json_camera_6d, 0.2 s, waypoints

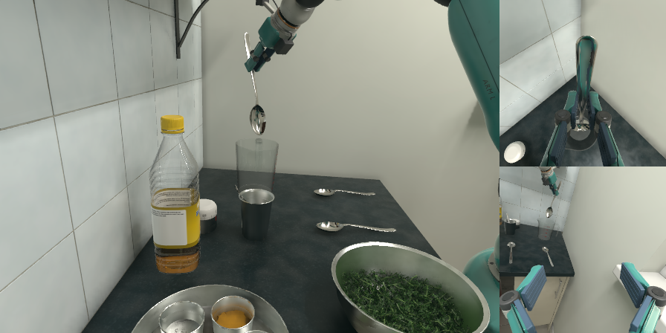R 750 -188 734, -90 -11 42, 39 -62 68, 96. L 11 -266 821, -49 43 76, 77 -19 60, 13. Camera 1213, 3 -94 -33
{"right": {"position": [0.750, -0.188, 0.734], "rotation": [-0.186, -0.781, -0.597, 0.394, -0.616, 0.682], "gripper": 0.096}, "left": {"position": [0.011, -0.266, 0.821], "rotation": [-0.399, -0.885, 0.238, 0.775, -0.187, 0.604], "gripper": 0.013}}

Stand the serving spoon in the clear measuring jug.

{"right": {"position": [0.750, -0.188, 0.734], "rotation": [-0.186, -0.780, -0.597, 0.394, -0.616, 0.682], "gripper": 0.096}, "left": {"position": [0.011, -0.265, 0.821], "rotation": [-0.397, -0.885, 0.242, 0.776, -0.183, 0.603], "gripper": 0.000}}
